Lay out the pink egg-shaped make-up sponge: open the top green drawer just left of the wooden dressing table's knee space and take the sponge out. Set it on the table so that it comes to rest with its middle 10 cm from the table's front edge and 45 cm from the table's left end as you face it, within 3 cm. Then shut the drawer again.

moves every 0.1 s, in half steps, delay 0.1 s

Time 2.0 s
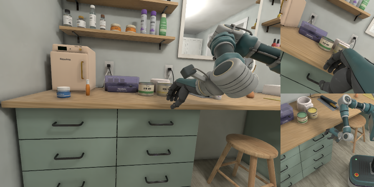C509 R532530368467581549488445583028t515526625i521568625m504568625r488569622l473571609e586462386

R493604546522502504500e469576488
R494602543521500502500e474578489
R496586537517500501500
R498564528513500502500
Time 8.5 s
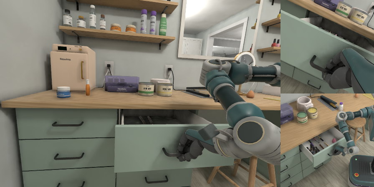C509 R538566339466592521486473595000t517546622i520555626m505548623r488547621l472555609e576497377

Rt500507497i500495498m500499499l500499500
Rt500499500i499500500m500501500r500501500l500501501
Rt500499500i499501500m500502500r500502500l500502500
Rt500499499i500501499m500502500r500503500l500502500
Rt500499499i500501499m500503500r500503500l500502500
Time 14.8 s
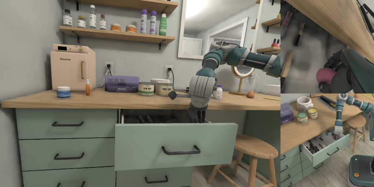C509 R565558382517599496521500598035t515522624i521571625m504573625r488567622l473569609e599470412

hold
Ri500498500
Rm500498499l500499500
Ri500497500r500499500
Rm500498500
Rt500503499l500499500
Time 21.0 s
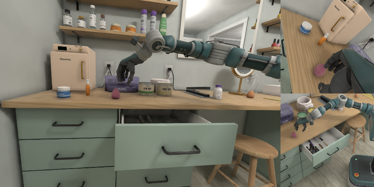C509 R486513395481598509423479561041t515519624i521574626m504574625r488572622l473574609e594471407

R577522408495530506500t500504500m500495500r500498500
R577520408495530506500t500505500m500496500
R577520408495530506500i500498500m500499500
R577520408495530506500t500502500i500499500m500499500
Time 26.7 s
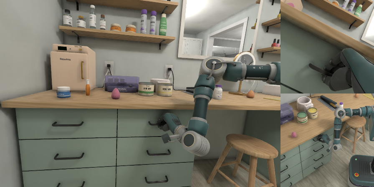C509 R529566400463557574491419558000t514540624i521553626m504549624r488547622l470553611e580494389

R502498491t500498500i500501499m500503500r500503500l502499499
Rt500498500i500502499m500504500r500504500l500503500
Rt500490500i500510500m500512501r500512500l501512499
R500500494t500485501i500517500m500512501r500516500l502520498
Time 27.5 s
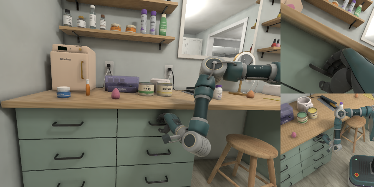C509 R529566399464557574492419558030t515524625i521570625m504568625r488568622l473573609e579494389

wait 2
R501498498
R503498495
R503496491e498492492
R503494491e494490487
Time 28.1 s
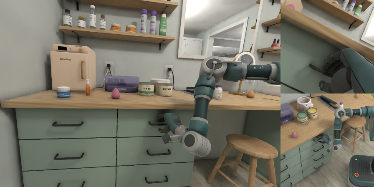C509 R529565398464557574492419558030t515525624i521570625m504569625r488570622l473572609e579494389

R503490482e495486483
R505486469496500501500e494480479
R507488454491500498500t500494500i500505500m500506500r500506500l500505500e492478473
R507478446489500499500t500488500i500511500m500511500r500511500l500511500e491472471
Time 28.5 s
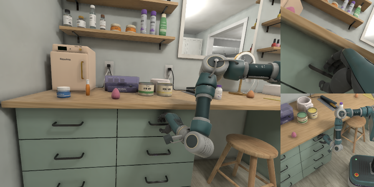C509 R530564394463558572491420560030t515525624i521570625m504570625r488570622l473572609e578490384

R509478433485500498500t500484500i500515500m500515500r500516500l500515500e494470473
R511474419480500498500t500482500i500517500m500517500r500517500l500516498e496466472
R511470413476500497500t500482500i500517500m500517500r500517500l500514496e498462473
R512470415476500497500t500483500i500514501m500517500r500514499l500513495e498466473
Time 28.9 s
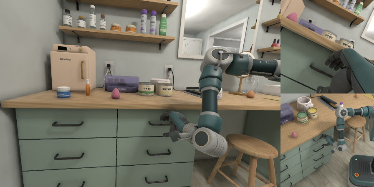C509 R532559379464567565490428569068t515506625i521589626m504589625r487589622l473591608e577483378

R511476426480500498500t500485498i500514499m500515500r500511500l499511495
R509482445485500498500r500508500
R505488467491500498500r500506500
Rr500504500l500501499
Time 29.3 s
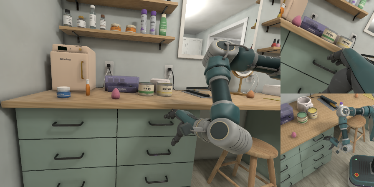C509 R534555366466575557489437577096t515489623i521604625m504605625r487603622l472603603e577480375

R501498496
hold
hold
R502500499
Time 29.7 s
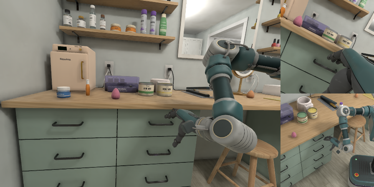C509 R534554365466576555489438578096t515488623i521604625m504606625r487607622l473601604e577480375

hold
hold
hold
hold
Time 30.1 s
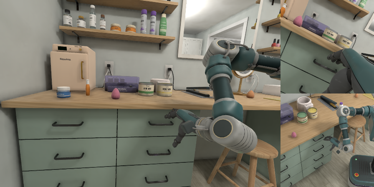C509 R534555365466576555489438578096t515488623i521604625m504606625r487607622l473601604e577480375

hold
hold
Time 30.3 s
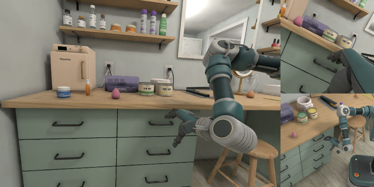C509 R534555365466576555489438578096t515488623i521604625m504606625r487607622l473601604e577480375

hold
hold
hold
hold
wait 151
done
